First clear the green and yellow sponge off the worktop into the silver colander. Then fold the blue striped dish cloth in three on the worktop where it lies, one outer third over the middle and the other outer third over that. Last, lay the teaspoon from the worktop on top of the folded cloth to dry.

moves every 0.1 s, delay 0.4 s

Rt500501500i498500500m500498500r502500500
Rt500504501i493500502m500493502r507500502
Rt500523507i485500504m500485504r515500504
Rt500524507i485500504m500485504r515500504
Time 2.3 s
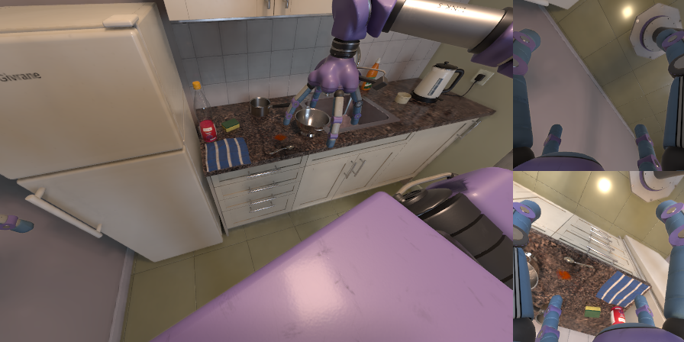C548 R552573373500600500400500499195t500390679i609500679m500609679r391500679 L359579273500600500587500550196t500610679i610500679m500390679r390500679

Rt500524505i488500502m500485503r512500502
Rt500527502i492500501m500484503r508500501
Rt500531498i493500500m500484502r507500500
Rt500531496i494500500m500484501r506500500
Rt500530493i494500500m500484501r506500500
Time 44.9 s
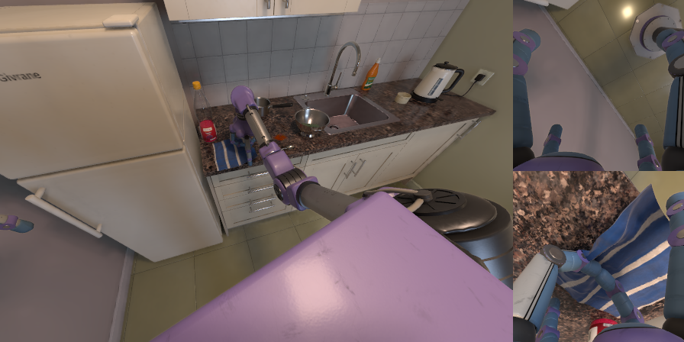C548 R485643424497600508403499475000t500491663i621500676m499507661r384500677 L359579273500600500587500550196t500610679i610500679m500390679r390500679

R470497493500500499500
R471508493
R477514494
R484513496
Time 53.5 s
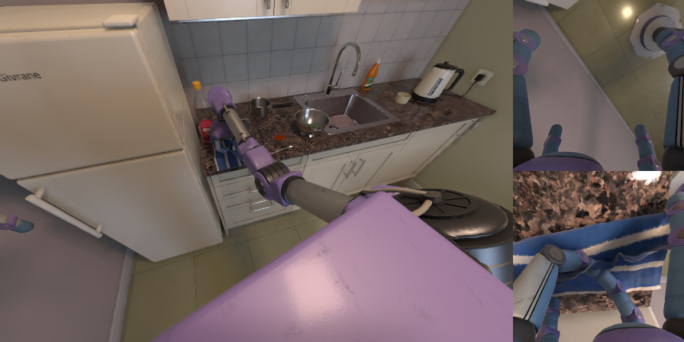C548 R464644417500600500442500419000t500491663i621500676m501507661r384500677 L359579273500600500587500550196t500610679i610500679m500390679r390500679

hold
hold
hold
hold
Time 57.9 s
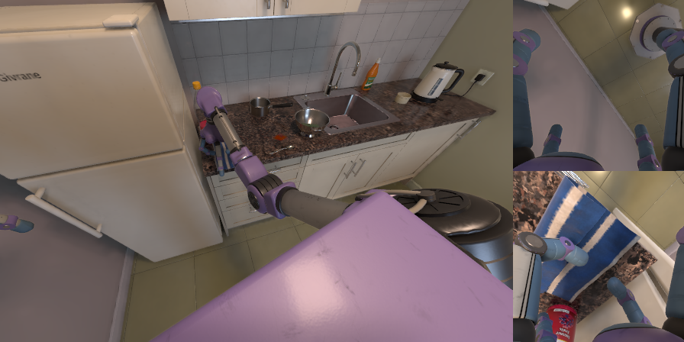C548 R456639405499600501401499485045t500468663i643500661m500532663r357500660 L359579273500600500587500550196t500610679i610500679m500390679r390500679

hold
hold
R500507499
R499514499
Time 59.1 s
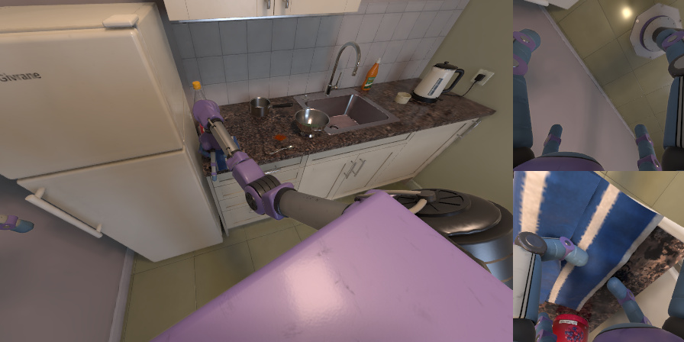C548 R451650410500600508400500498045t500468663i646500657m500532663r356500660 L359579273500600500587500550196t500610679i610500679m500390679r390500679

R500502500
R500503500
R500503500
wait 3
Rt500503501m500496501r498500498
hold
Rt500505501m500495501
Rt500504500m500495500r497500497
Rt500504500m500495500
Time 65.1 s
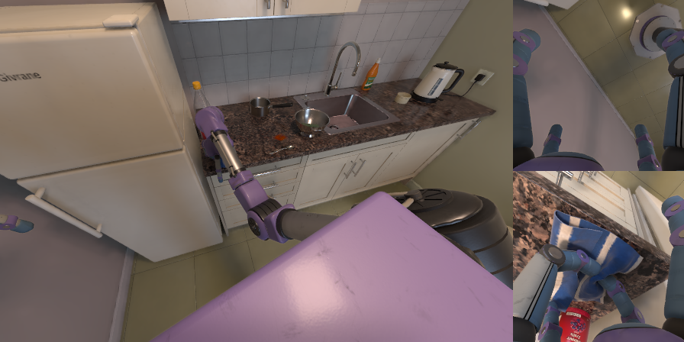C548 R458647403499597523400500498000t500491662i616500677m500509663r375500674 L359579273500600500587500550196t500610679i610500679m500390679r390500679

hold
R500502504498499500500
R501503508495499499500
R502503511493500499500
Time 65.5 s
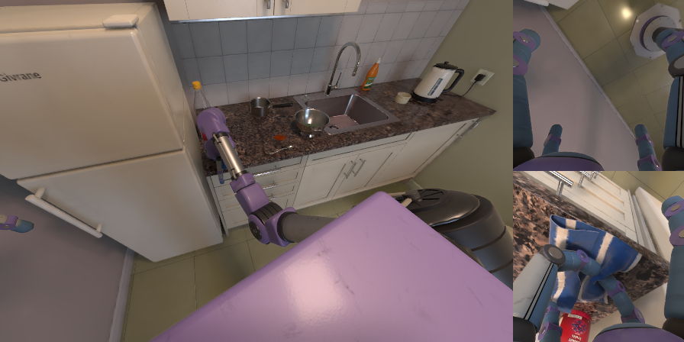C548 R459647402499597523400500499000t500491662i616500677m500509663r375500674 L359579273500600500587500550196t500610679i610500679m500390679r390500679

R502503511493500500500
R502503510494500500500
R502503509496500500500
R501502505498500500500
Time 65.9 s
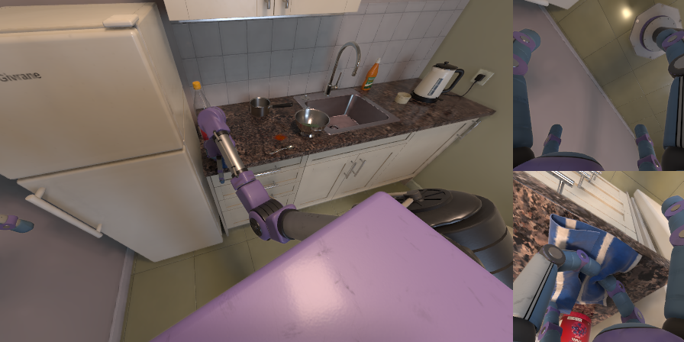C548 R460648403500598520400500498000t500491662i616500677m500509663r375500674 L359579273500600500587500550196t500610679i610500679m500390679r390500679

hold
R500499500500500501500
hold
R500500500
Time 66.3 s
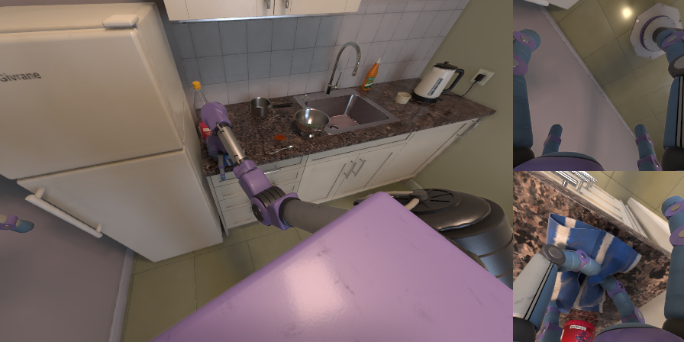C548 R460650407501599511400501498000t500491662i616500677m500509663r375500674 L359579273500600500587500550196t500610679i610500679m500390679r390500679

hold
R500500500500501500500
R500500500500503500500
R499500500500506500500
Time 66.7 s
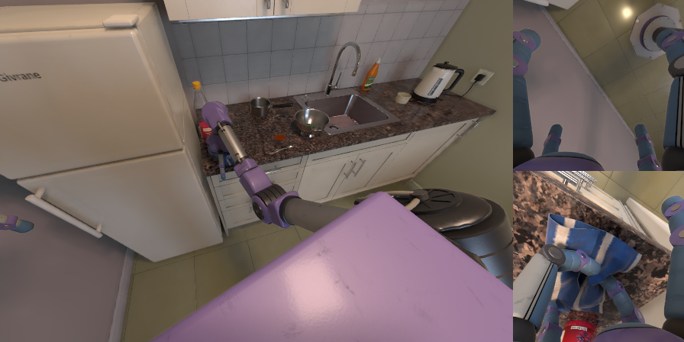C548 R460650408500599510400500498000t500491662i616500677m500509663r375500674 L359579273500600500587500550196t500610679i610500679m500390679r390500679

R498500499500507500500
R498500499500508500500
R499500499500509500500
R499500499500508500500
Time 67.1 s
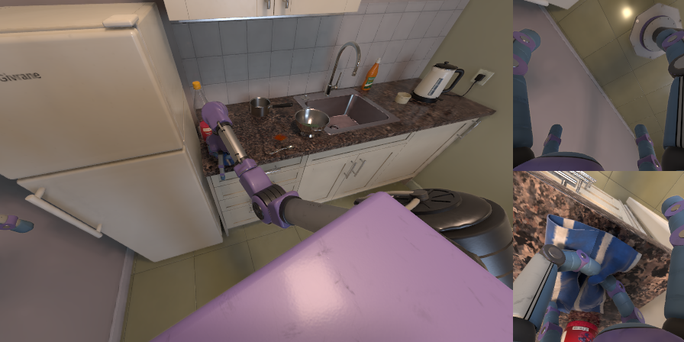C548 R460650407500599510400500501000t500491662i616500677m500509663r375500674 L359579273500600500587500550196t500610679i610500679m500390679r390500679

R499500499500507500500
R499500500500505500500
R499500500500503500500
R500500500500502500500
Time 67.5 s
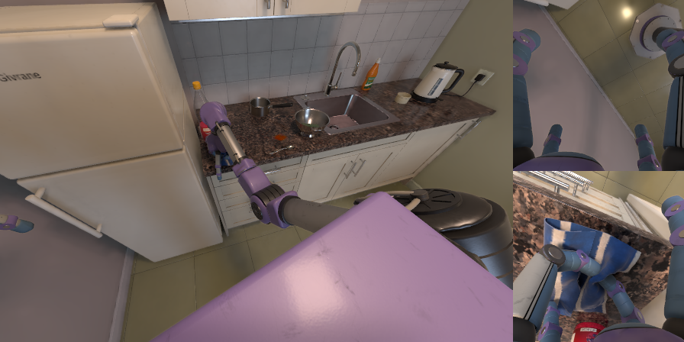C548 R460650407501599510401500512000t500491662i616500677m500509663r375500674 L359579273500600500587500550196t500610679i610500679m500390679r390500679

hold
hold
hold
Rt500513489i503500499m500479482r495500496
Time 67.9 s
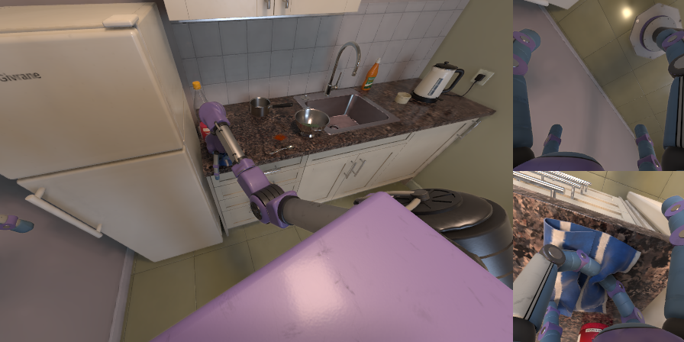C548 R459650407502599510402500521000t500491662i616500677m500509663r375500674 L359579273500600500587500550196t500610679i610500679m500390679r390500679

Rt500504495i514500492m500491491r486500490
Rt500493499i521500488m500506498r480500485
Rt500489501i521500487m500511500
Rt500488502i517500487m500513502
Rt500494502i510500492m500508503
Rm500503501r497500497
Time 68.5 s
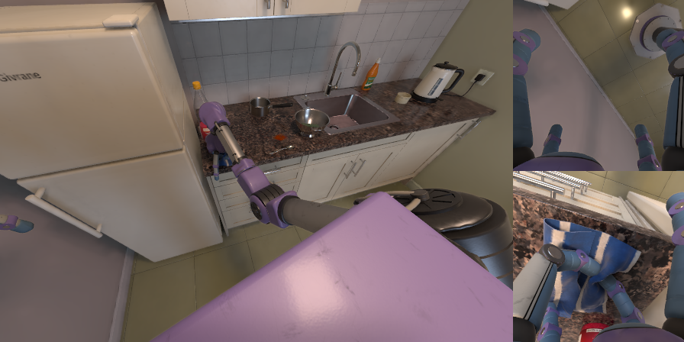C548 R460650407502599510402500521000t500490662i624500673m500509662r370500670 L359579273500600500587500550196t500610679i610500679m500390679r390500679

Rt500501500i505500496
hold
Rr496500496
hold
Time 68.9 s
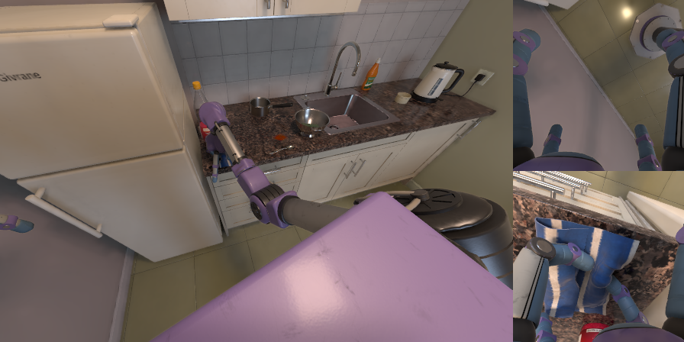C548 R460650407502599510402500521023t500478663i642500661m500521663r356500660 L359579273500600500587500550196t500610679i610500679m500390679r390500679

hold
R499491500
R498482501
R492477503500498500500
R486479506499495500500
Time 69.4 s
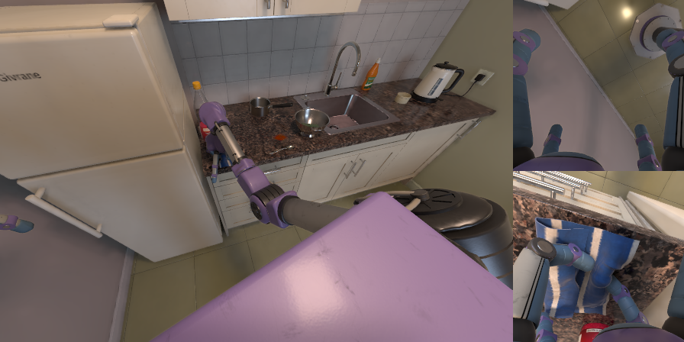C548 R460650407502599510402500521022t500479663i646500657m500521663r357500660 L359579273500600500587500550196t500610679i610500679m500390679r390500679

R479484509498493500500
R477490511499492500500
R485495507
R495498502
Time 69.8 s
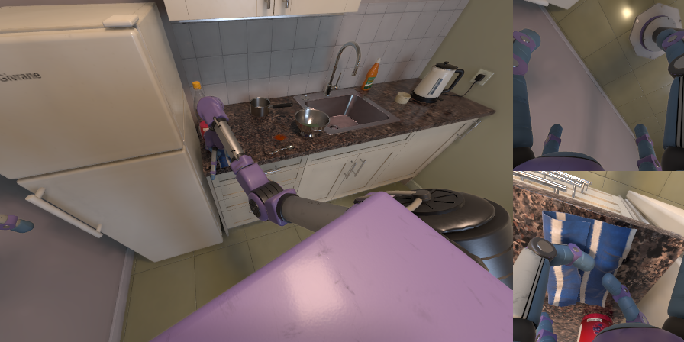C548 R459645407502599511402500521022t500479663i646500657m500521663r357500660 L359579273500600500587500550196t500610679i610500679m500390679r390500679

R500500500500500501500
hold
R500500500500500500500
hold
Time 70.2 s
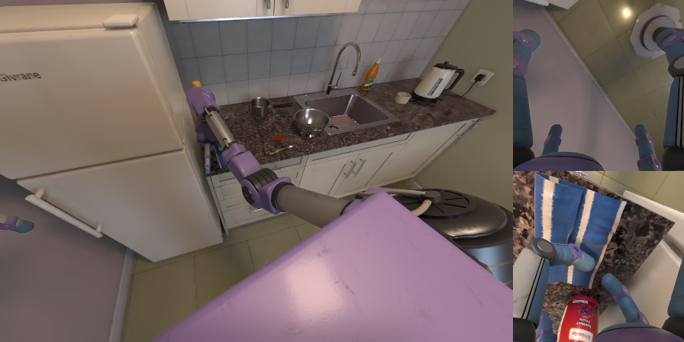C548 R450639411502600509401501511022t500479663i646500657m500521663r357500660 L359579273500600500587500550196t500610679i610500679m500390679r390500679

R500501500m500499500r497500497
R501506500500497500500t500503499i498500502m500496498r498500498
R502512500500495500500t500501500i499500500m500499500r497500497
R502514499500494500500t500503499i498500501m500496498r498500498
R501515499500495500500t500500501i500500499m500500501r496500496
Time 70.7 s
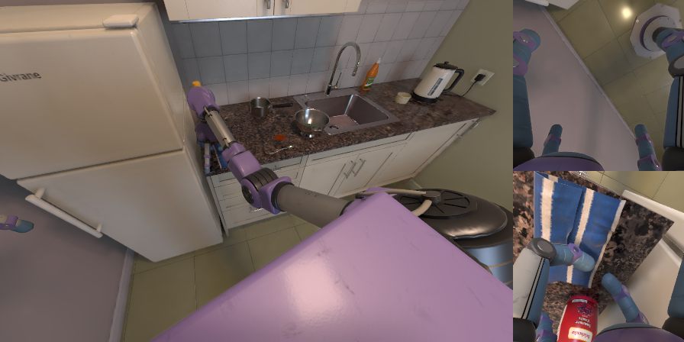C548 R450639411501600509401500510022t500479663i646500657m500521663r357500660 L359579273500600500587500550196t500610679i610500679m500390679r390500679

R501514499i503500497r495500496
R501514500i503500497r497500497
R501512500r496500496
R500511500i506500495r498500498
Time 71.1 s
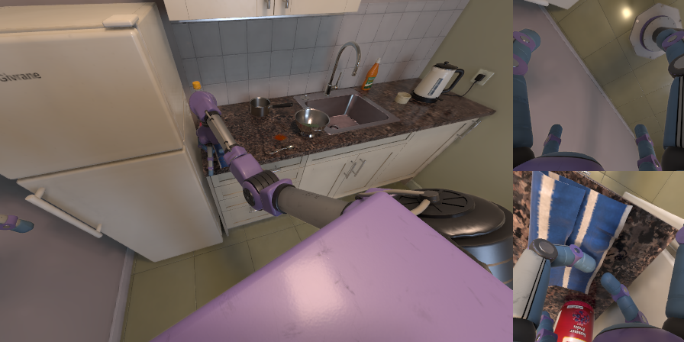C548 R450643411500600509400500503017t500482662i641500662m500518662r359500662 L359579273500600500587500550196t500610679i610500679m500390679r390500679

R500507500
R500503500i507500493
Ri503500497
Ri502500498
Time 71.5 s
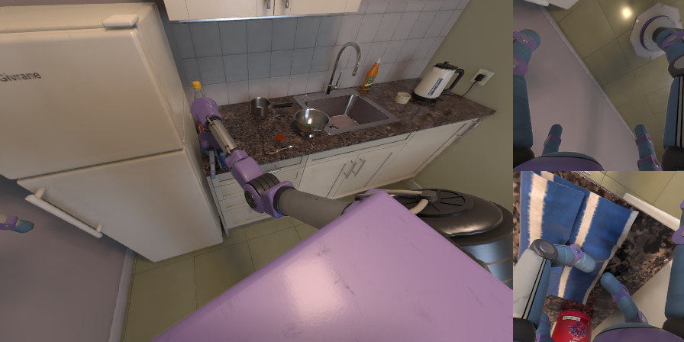C548 R451649411501600509400500502018t500481663i639500664m500519663r355500658 L359579273500600500587500550196t500610679i610500679m500390679r390500679

Ri503500497
R500501500i504500496
R500502500t500500499
R500502500
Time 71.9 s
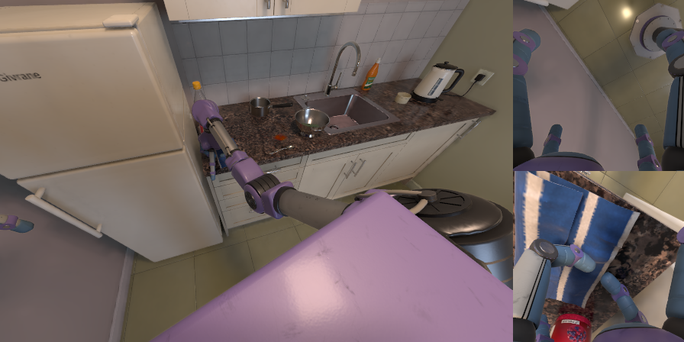C548 R451650411500600509400500502018t500481663i643500660m500519663r354500657 L359579273500600500587500550196t500610679i610500679m500390679r390500679

R500502500
R500502500t500500501
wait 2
Rt500504501i503500497m500496501
hold
Rt500504501m500495501
Rt500504500m500495500
Rt500504501m500495500
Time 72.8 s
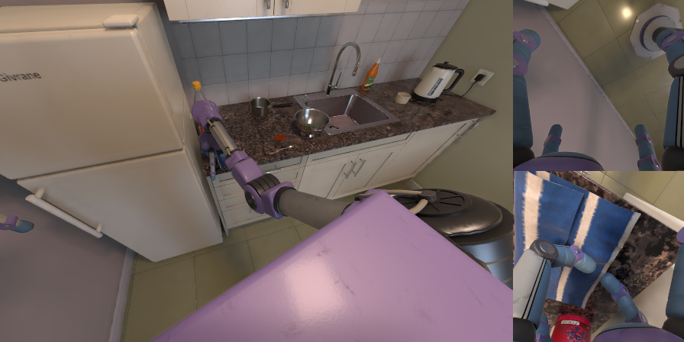C548 R451651411500600509400500502017t500482662i643500660m500518662r354500657 L359579273500600500587500550196t500610679i610500679m500390679r390500679

Rt500504501m500495500
Rt500504501m500496501
R500503500t500502501m500495501
Rt500503498i503500497m500494496r501500501
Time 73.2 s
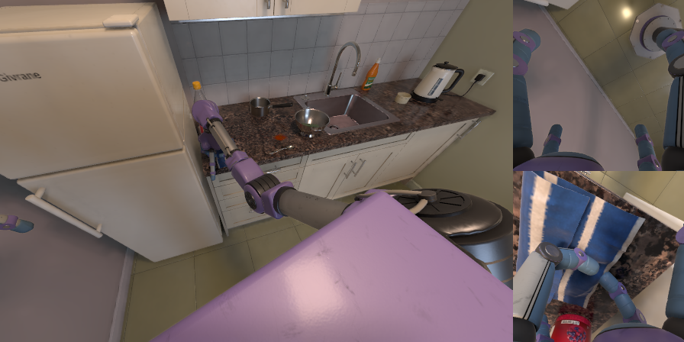C548 R451651411500600509400500502005t500488662i642500661m500512663r354500657 L359579273500600500587500550196t500610679i610500679m500390679r390500679

R501504500t500510492i500500499m500485488r506500506
R501503500t500516486i497500503m500477479r507500506
Rt500517486i494500504m500475478r508500506
Ri494500504r508500506
